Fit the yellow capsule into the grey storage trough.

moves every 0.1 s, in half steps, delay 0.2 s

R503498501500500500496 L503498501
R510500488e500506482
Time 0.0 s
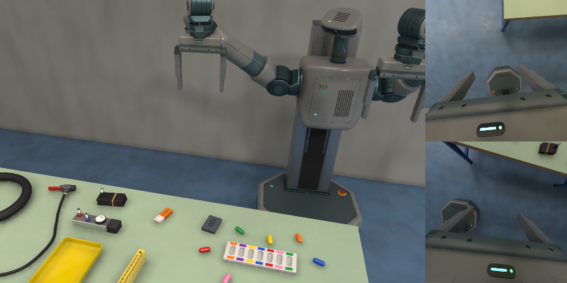C530 R494606517500600500401500517128e494571596 L631611472500600500401500517128e705559513

R522506464498500501494e499514460
R537514433496498502500e501524432
R550522406494498501493e509520414
R559528388493498499500
R563530379491498500493
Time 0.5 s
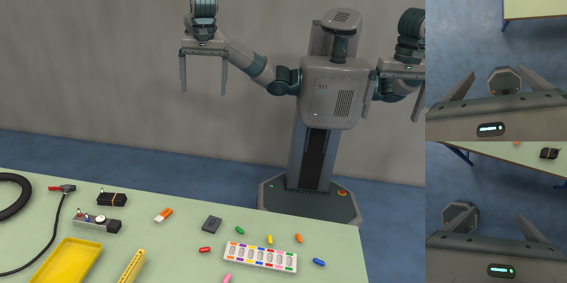C530 R498608509499600499401500516110e494573588 L631611472500600500401500517128e705559513

R564532376491498500500
R564534376489498501492
R564536376489498501500e550498406
R564538376489496501491e555500406
R562540377489496501500e557504405
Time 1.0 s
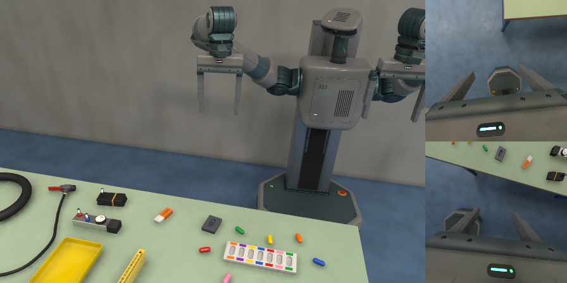C530 R509614486499600495401500515095e500573573 L632611472500600500401500517128e705559513

R562544377489496501491
R560546376489496501500
R558550377488496502490
R556552378488496502500
R555556381486498503488
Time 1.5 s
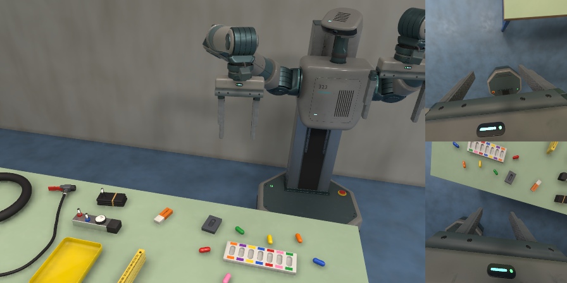C530 R521623462499599489401501512067e511575554 L632611472500600500401500517128e705559513

R554560382486498503500 L502498504
R552564383486496503487e568546415
R546572386485496501500e569552417
R544578389485496501486e566558423
R538586395483496502500
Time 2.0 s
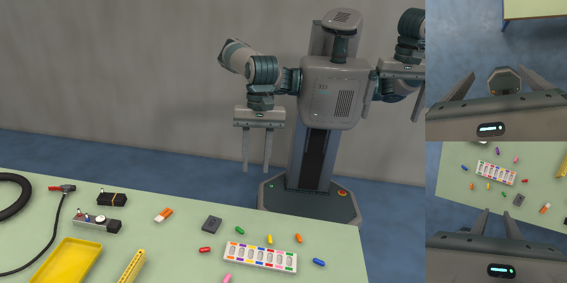C530 R531635438499598481401500510043e523582536 L631611472500600500401500517128e705559513

R533592399481494503500
R525594413481494503500
R515592429483494502500
R507578449486496503500
R500562466
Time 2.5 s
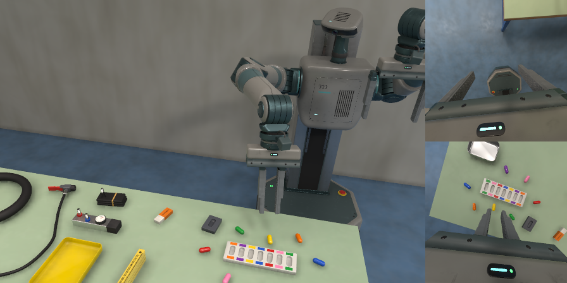C530 R539655416499595470400501506029e535597521 L632611472500600500401500517128e705559513

R501538481
R500520491
hold
hold
hold
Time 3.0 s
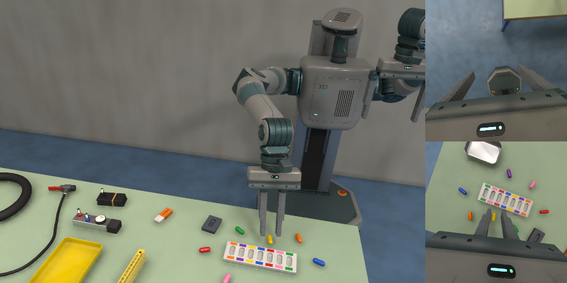C530 R539664411498594466400500505029e535602519 L632611472500600500401500517128e705559513

hold
hold
R503496505
R504494507
hold
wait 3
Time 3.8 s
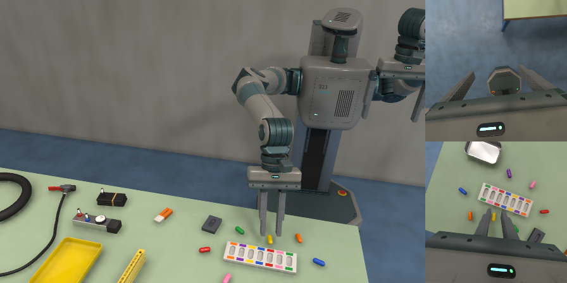C530 R539664411498594466400500505029e535602520 L632611472500600500401500517128e705559513

R503514501
R506528499
R506538499
R506536499
R504528503
R502518504
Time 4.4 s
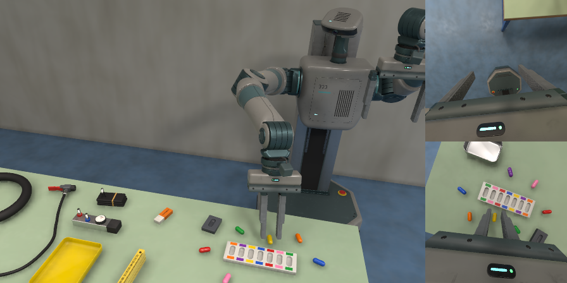C530 R540668411498594466400500505029e535604519 L632611472500600500401500517128e705559513

hold
hold
R501500502
R501500502500500500480
hold
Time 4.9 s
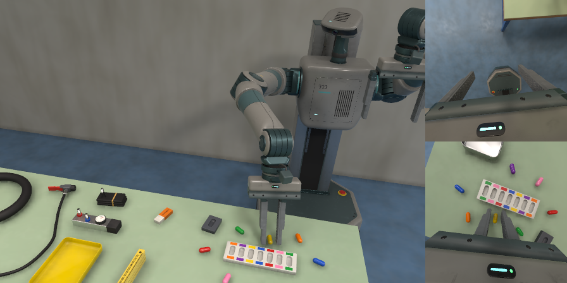C530 R540671411498594466400500505029e534605519 L632611472500600500401500517128e705559513

R502498504
hold
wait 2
R494480505498504501500
R482464509498508501500
R457450520498516501500
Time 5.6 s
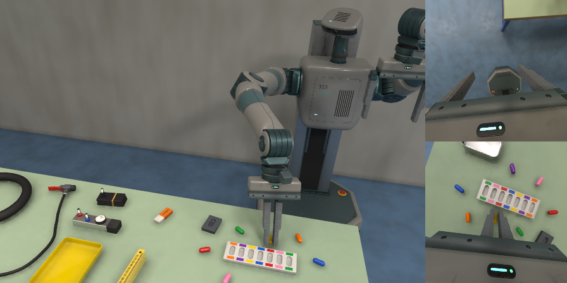C530 R540672411498594466400500505012e534605519 L632611472500600500401500517128e705559513

R431448532500522500500
R401456543500528500500e463476528
R381466548500530500500
R369482555500530500500e440500540
R367494556500530500500e437512540
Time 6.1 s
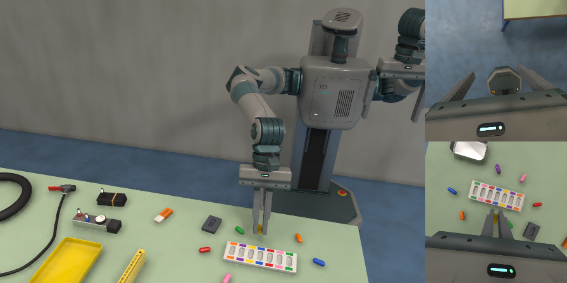C530 R528663415494594466402500518012e527599525 L632611472500600500401500517128e705559513

R380508551500530500500
R399518544500530500500
R431522532501524502500
R459522521501516502500
hold
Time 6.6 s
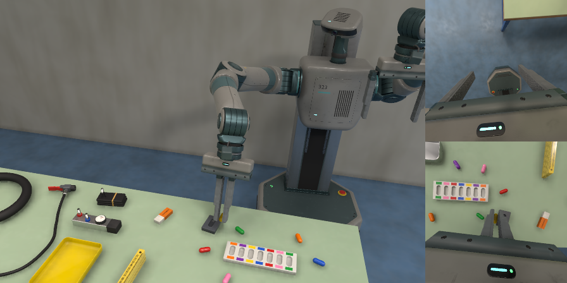C530 R505663424488594468407500536012e517600532 L631611472500600500401500517128e705559513

R494506505500504500500
hold
hold
hold
hold
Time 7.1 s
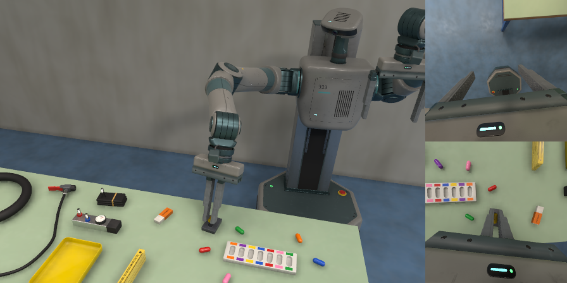C530 R500667426485594469410500543012e515602533 L631611472500600500401500517128e705559513

hold
hold
R504496500
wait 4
R504504503
R503510501
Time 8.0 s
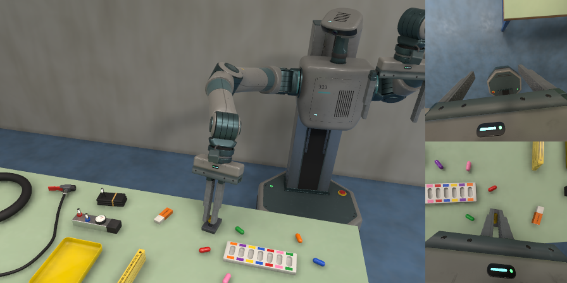C530 R500667426485594469410500543012e515602533 L631611472500600500401500517128e705559513

R503514501
R503512501
R503508501
R504504503
hold
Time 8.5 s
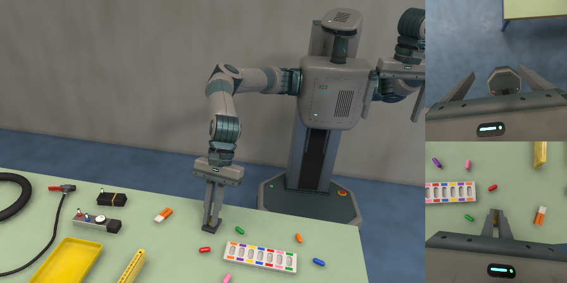C530 R500669426485594469410500543012e515603532 L631611472500600500401500517128e705559513

hold
hold
R502498504500500500510
R502498504500500500507
R502494504500500500507
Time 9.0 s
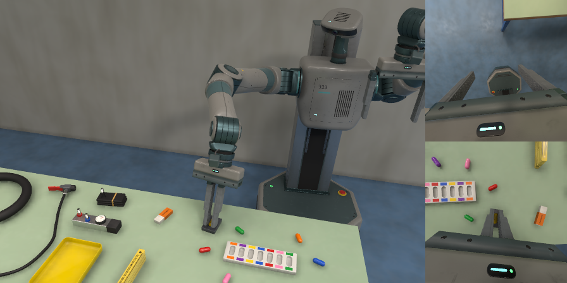C530 R500670426485594469410500543022e514603533 L631611472500600500401500517128e705559513

R504482503
R505464504500500500526
R511436512
R516412523498500501521
R524394537
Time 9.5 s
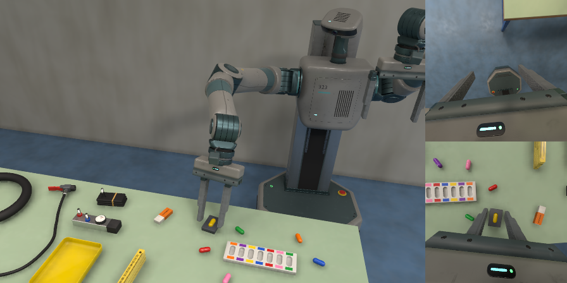C530 R500667426486594469410500543049e515603533 L631611472500600500401500517128e705559513

R529386548
R530398550e495440534
R528418542e500450527
R519450528
R511474517502500499500
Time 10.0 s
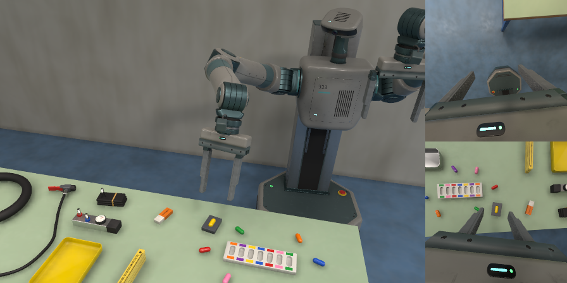C530 R505646434485594468410500543070e512589541 L631611472500600500401500517128e705559513

hold
hold
hold
L504498503
hold
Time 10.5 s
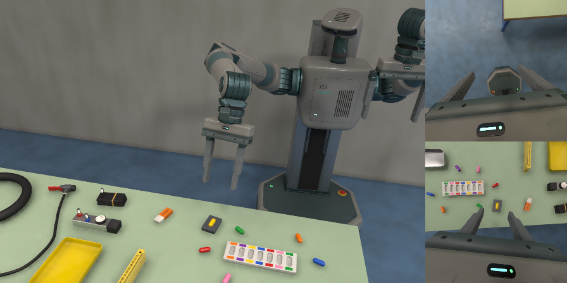C530 R506643436485594469410500543070e512587542 L631611472500600500401500517128e705559513

hold
hold
hold
hold
hold
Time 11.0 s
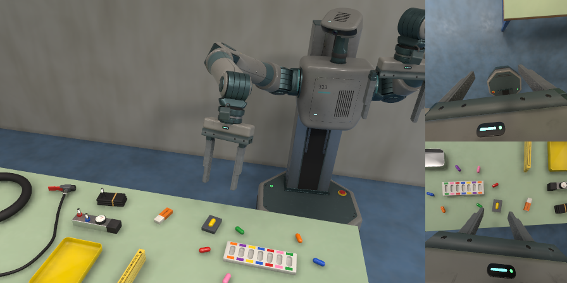C530 R506643436485594469410500543070e512587542 L631611472500600500401500517128e705559513

hold
hold
hold
hold
hold
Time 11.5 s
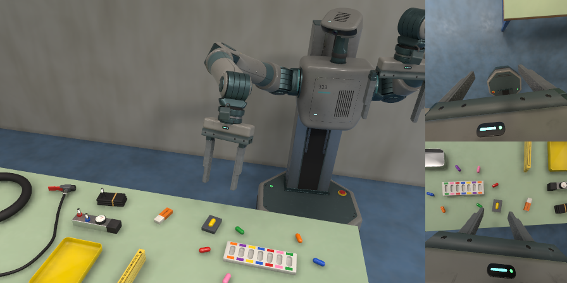C530 R506643436485594469410500543070e512587542 L631611472500600500401500517128e705559513

done
